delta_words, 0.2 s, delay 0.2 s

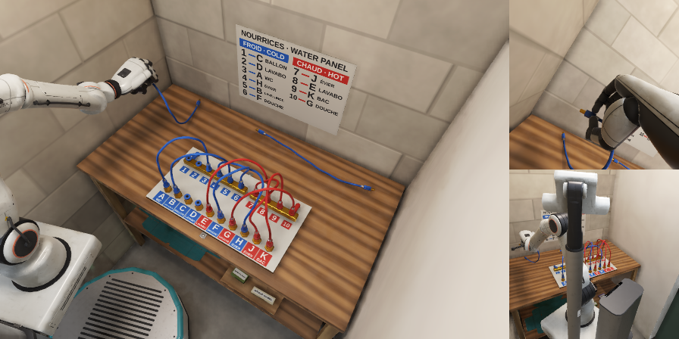R -411 835 1049, 29 79 54, 45 -61 65, 1, tips 23 50 155, 26 80 158, 9 64 89, -14 61 79, -31 60 72. Base. Camera 1124, 0 80 59, 100 0 0

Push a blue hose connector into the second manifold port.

R right 13 down 91 near 73 tipnear 18 ccw 2 tipright 14 close 1t507523487i504480487m500500500r500500500l501500500 B500500500
